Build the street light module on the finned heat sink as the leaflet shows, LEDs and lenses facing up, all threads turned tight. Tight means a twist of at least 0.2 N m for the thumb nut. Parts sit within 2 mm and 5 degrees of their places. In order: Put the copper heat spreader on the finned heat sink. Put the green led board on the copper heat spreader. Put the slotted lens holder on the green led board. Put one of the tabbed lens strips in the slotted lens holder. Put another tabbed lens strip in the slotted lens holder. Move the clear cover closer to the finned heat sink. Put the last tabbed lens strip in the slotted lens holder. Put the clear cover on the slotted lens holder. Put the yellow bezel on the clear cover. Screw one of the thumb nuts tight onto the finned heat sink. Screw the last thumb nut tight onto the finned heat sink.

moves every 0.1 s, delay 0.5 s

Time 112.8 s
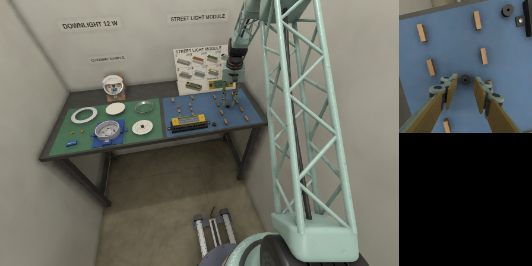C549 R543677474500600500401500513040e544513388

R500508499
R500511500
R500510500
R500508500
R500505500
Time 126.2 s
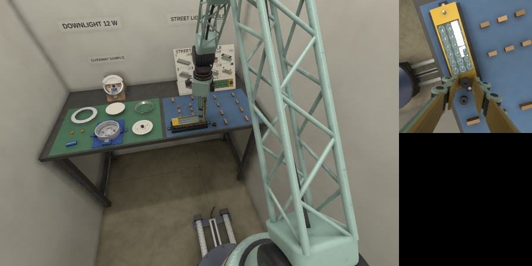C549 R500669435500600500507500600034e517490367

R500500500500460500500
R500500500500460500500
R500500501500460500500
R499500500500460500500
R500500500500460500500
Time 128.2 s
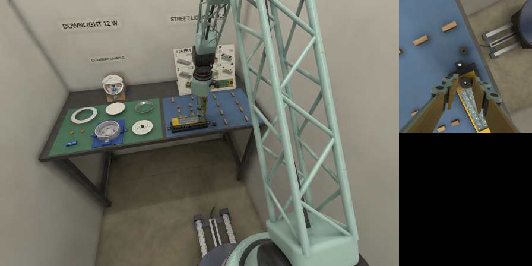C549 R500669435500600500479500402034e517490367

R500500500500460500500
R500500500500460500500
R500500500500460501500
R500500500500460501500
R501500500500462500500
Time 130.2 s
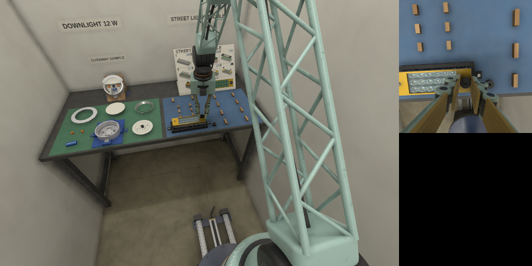C549 R500669435500600500600500502024e517490367

R500500500500540500500
R500500500500540500500
R500500500500540500500
R500500500500540500500
R501500500500540500500
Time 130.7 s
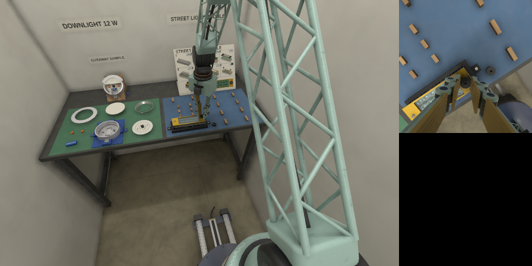C549 R500669435500600500578500437024e517490367

R501500500500540500500
R500500500500540500500
R500500500500540500500
R500500500500540500500
R501500500500540500500
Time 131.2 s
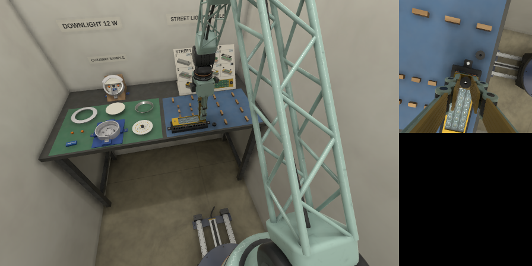C549 R500669435500600500514500401024e517490367

R501500499500540500500
R500500499500540500500
R500500499500540500500
R500500499499540500500
R500500499499540500500
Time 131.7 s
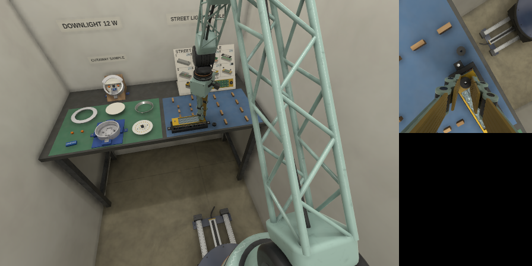C549 R500669436500600500443500418024e517490367

R500500499500540500500
R500500499500540500500
R500500499500540500500
R500500499499540500500
R500500499500540500500
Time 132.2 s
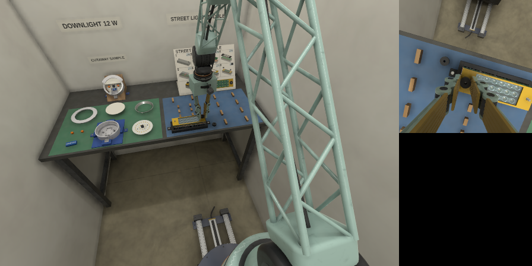C549 R500669436500600500402500479024e517490367

R500500499500540500500
R500500499500540500500
R500500499499540501500
R500500499500540501500
R500500499500540500500
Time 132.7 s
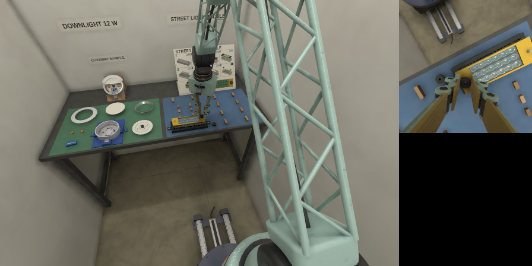C549 R500670435500600500414500552024e517490367

R499500499500540500500
R499500500500540500500
R500500500500540501500
R500500500500540501500
R500500500500540500500
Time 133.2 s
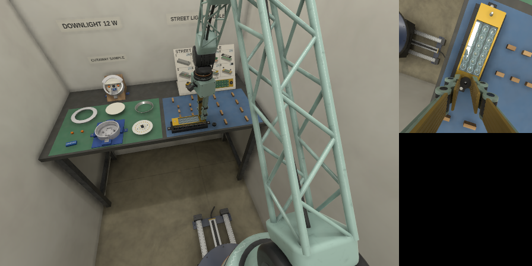C549 R501670435500600500473500596024e517490367

R499500500500540500500
R499500500500540500500
R500500500500537500500
R500500500500533500510
R500500500500522500500
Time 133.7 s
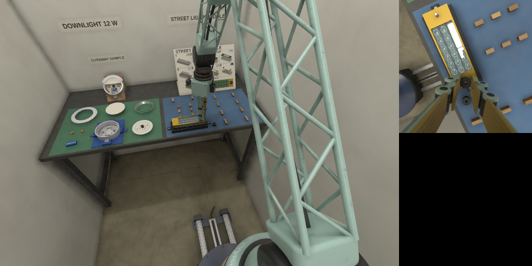C549 R501670435500600500546500589024e517490367

R500500500500509500500
hold
R500499500500498500500
R500500500500486500500
R500500500500471500500
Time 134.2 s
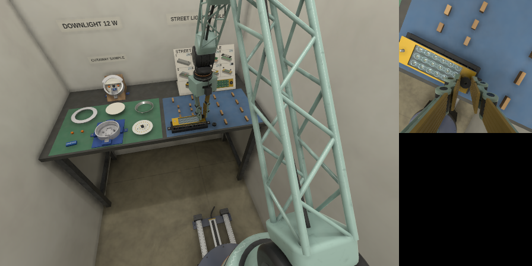C549 R500670435500600500589500545025e517490367

R500500500500462500500
R500500500500459500500
R500500500500460500500
R500500500500460500500
R500500500500460500500
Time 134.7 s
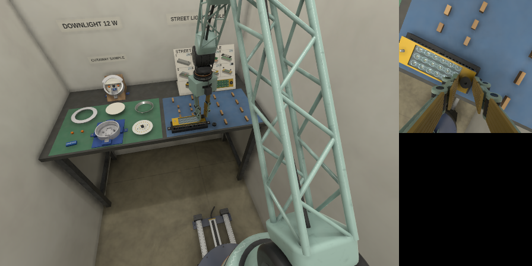C549 R501670435500600500579500562034e517490367

R500500500500460500500
R500500500500460500500
R500500500500460500500
R500500500500460500500
R500500500500460500500
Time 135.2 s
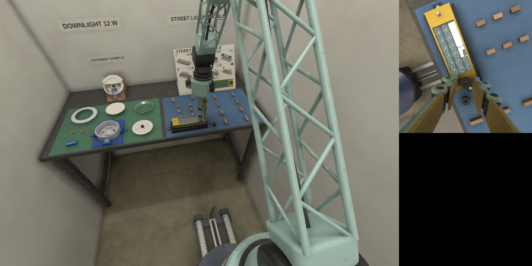C549 R500670435500600500515500599034e517490367

R500500500499460500500
R500500500499460500500
R500500500500460500500
R500500500500460500500
R500500500500460500500
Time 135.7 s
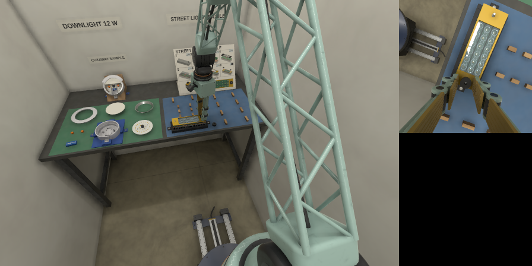C549 R500670435500600500443500582034e517490367

R500500500500460500500
R500500500500460500500
R500500500500460500500
R500500500500460500500
R500500500500460500500
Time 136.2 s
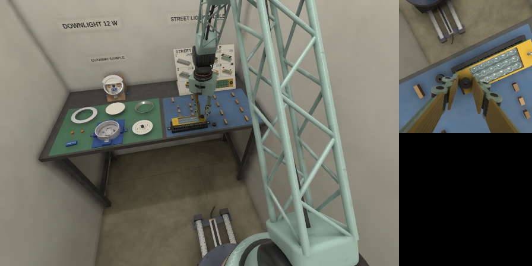C549 R500670435500600500402500521034e517490367

R500500500500460500500
R500500500500460500500
R500499500500460500500
R500500500500460500500
R500500500500460500500
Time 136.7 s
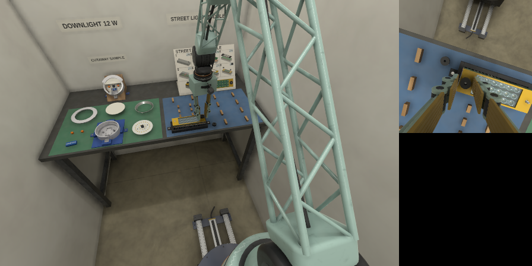C549 R500669435500600500414500449034e517490367

R500500500500461500500
R500500500500460500500
R500500500500460500500
R500500500500460500500
R500500500500460500500
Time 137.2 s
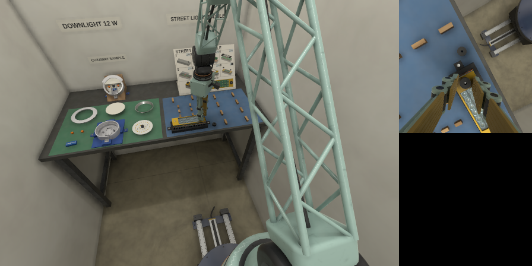C549 R501670435500600500472500404034e517490367

R500500500500460500500
R500500500500460500500
R500500500500461500500
R500500500500460500500
R500500500500460500500
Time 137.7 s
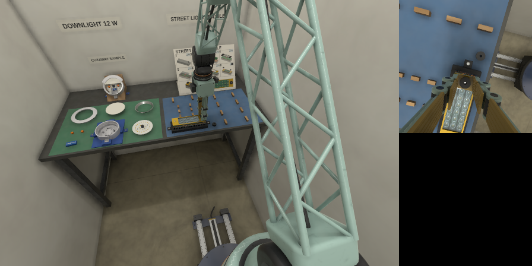C549 R501669435500600500546500411034e517490367

R500500500500462500500
R500500500500465500482
R500500500500475500500
hold
hold
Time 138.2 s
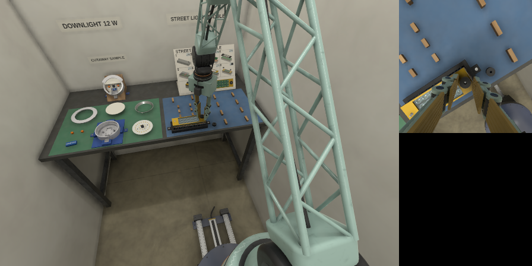C549 R501669435500600500594500466034e517490367

hold
hold
R500500500500517500500
R500500500500534500500
R500500500500540500500
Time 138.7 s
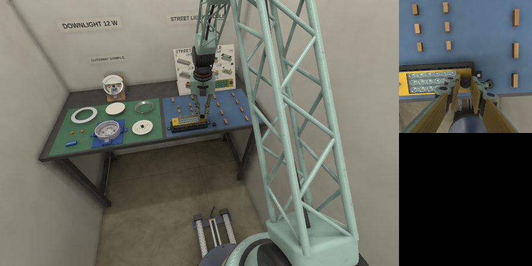C549 R500670435500600500600500501024e517490367

R500500500500540500500
R500500500500540500500
R500500500500541500500
R500500500500541500500
R500500500500540500500
R501500500500540500500
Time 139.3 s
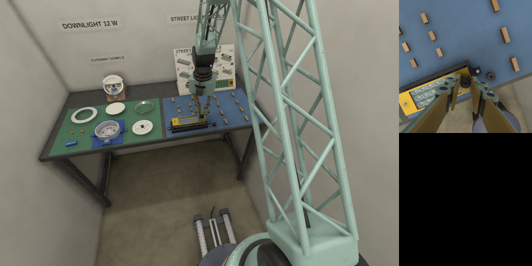C549 R500670435500600500590500456024e517490367

R501500500500541500500
R501500500500541500500
R500500500500540500500
R501500500500540500500
R501500499500541500500
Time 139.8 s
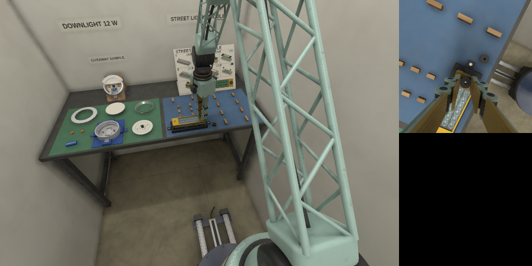C549 R500670435500600500535500406024e517490367

R501500499500541500500
R500500499500540500500
R500500499500540500500
R500500499500541500500
R501500499500541500500
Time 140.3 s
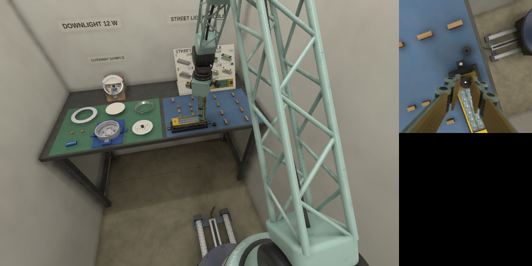C549 R500670436500600500460500408024e517490367

R500500499500540500500
R500500499500540500500
R500500499499540500500
R500500499499541500500
R500500499499541500500
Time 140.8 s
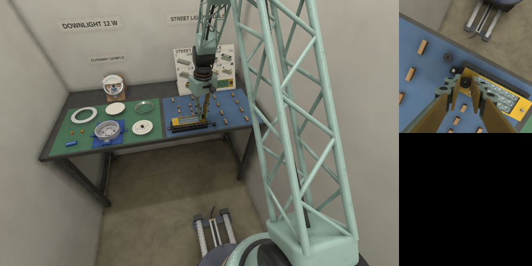C549 R500670436500600500408500461024e517490367

R500500499500540500500
R500500499500540500500
R499500499500541500500
R499500499500541500500
R499500499500540500500
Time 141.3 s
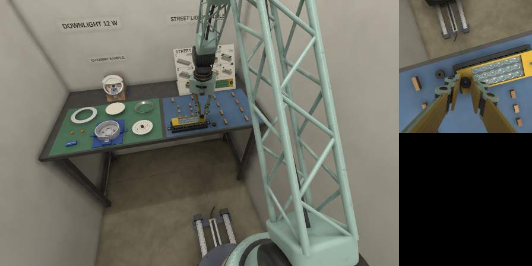C549 R501670436500600500406500535024e517490367

R499500499500540501500
R499500499500540501500
R500500500500541500500
R499500500500541500500
R499500500500540501500
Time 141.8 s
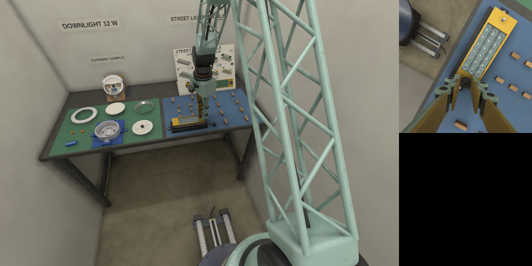C549 R501670435501600500456500590024e517490367

R499500500500540501500
R500500500500541500500
R500500500500540500500
R500500500500537500500
R500500500500529501510
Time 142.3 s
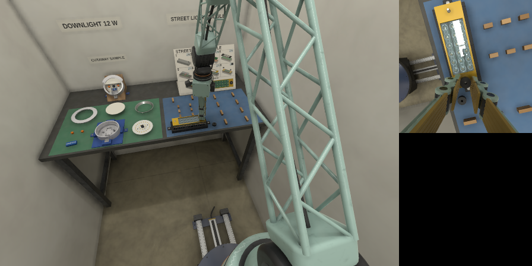C549 R501670435501600500530500595024e517490367

R500500500500515500500
hold
hold
hold
hold
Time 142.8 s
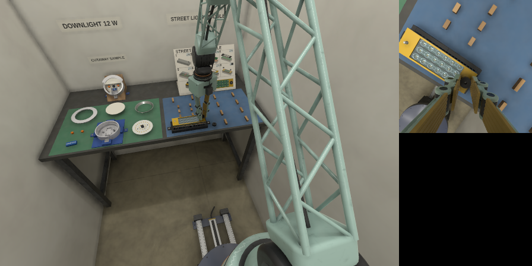C549 R501670435500600500586500552024e517490367

R500500500500492500500
R500500500500476500500
R500500500500464500500
R500500500500460500500
R500500500500460500500
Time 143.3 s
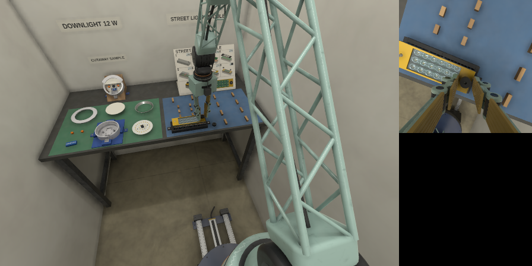C549 R501670435500600500589500545034e517490367

R500500500500460500500
R500500500500460500500
R500500500500460500500
R500500500500460500500
R500500500500460500500
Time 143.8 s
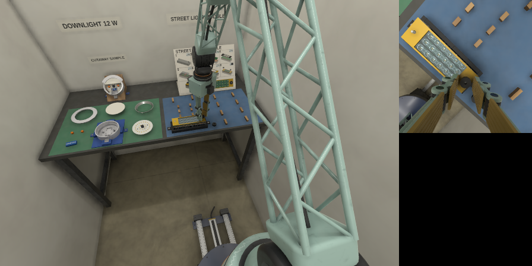C549 R501670435500600500554500584034e517490367

R500500500499460500500
R500500500499460500500
R500500500500460500500
R500500500500460500500
R500500500500460500500
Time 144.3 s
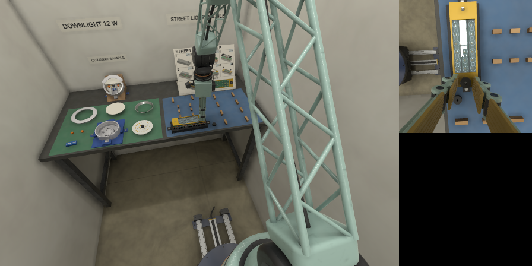C549 R501670435500600500482500598034e517490367

R500500500500460500500
R500500500500460500500
R500500500500461500500
R500500500500460500500
R500500500500460500500
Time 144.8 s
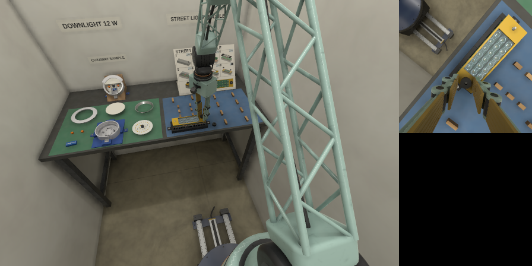C549 R501670435500600500420500560034e517490367

R500500500500460500500
R500500500500460500500
R500500500500460500500
R500500500500460500500
R500500500500460500500
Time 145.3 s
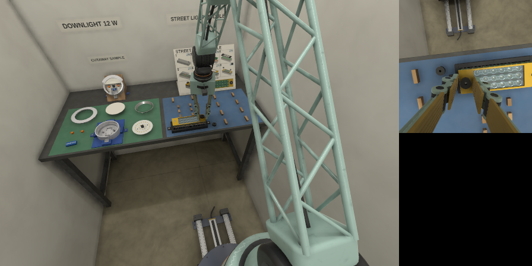C549 R501670435500600500401500489034e517490367

R500500500500460500500
R500500500500460500500
R500500500500460500500
R500500500500461500500
R500500500500461500500
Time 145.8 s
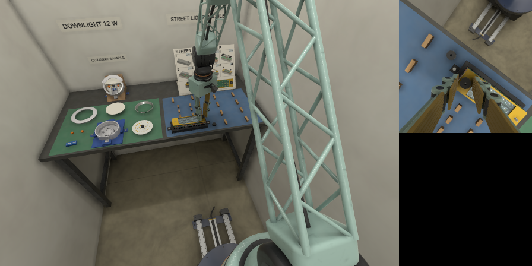C549 R501670435500600500435500424034e517490367

R500500500500460500500
R500500500500460500500
R500500500500460500500
R500500500500460500500
R500500500500460500500
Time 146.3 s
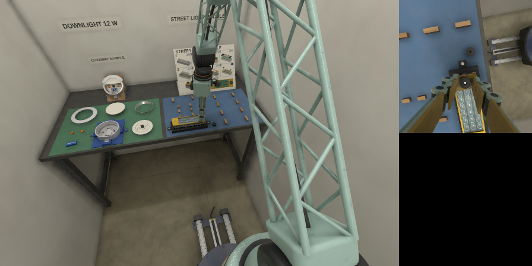C549 R501670435500600500504500400034e517490367

R500500500500460500500
R500500500500460500500
R500500500500461500500
R500500500500464500500
R500500500500470500482
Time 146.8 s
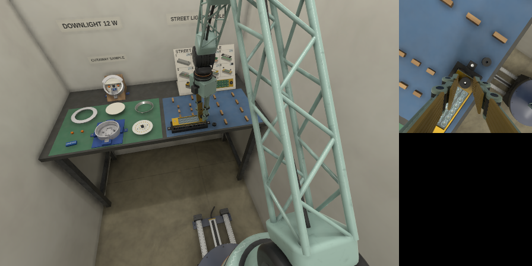C549 R501670435500600500571500430034e517490367

R500500500500484500500
R500500500500495500500
hold
hold
hold
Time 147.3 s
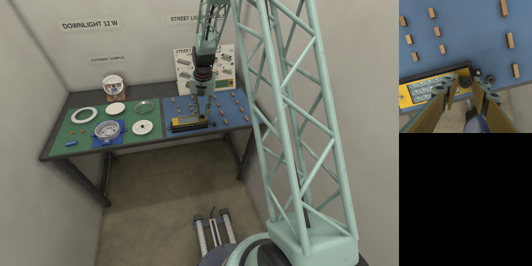C549 R501670435500600500600500494034e517490367

hold
R500500500500501500490
hold
hold
hold
hold
